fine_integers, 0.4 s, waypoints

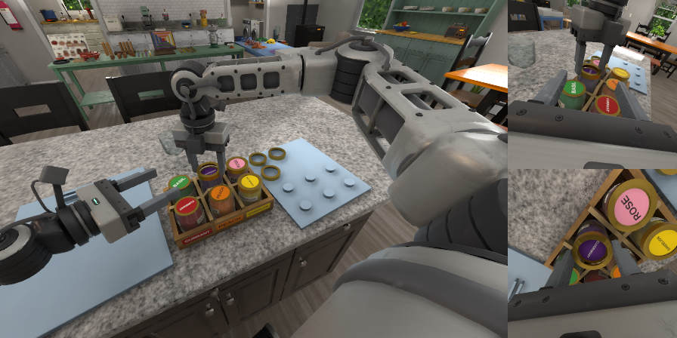R 475 -166 101, 0 0 -100, -70 -72 0, 59. L 444 -52 139, 26 -96 -14, -97 -26 1, 77. Base. Head -35 42. Camera 109 -48 425, 61 -43 -66, -58 -82 0
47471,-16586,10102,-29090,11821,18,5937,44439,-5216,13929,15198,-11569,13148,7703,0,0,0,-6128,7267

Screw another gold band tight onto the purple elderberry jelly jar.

47549,-16627,9029,-29086,11826,1,4602,44435,-5219,13944,15195,-11571,13151,7703,1,-5,-3,-6124,7267
